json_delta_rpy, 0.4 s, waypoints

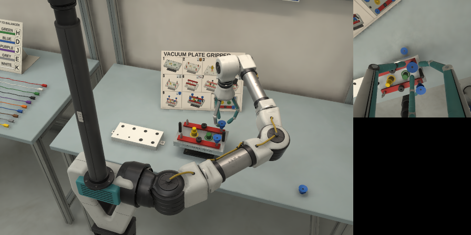R 592 -256 160, 0 0 -100, -76 -65 0, 42, tips 0 -28 199, 24 14 199, -24 14 199. Base. Camera -538 -441 1246, 69 24 -68, 31 -95 -2

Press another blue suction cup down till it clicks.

{"arm": {"position": {"x": -0.3, "y": -0.7, "z": -13.2}, "rotation": {"roll": 0.0, "pitch": 0.1, "yaw": -0.3}, "grip": 0.19, "thumb": {"thumb_x": 0.0, "thumb_y": 5.0, "thumb_z": 0.0}, "index": {"index_x": -4.0, "index_y": -3.0, "index_z": 0.0}, "middle": {"middle_x": 4.2, "middle_y": -2.1, "middle_z": 0.0}}, "base": {"forward": 0.0, "left": 0.3, "turn_left": 0.0}}
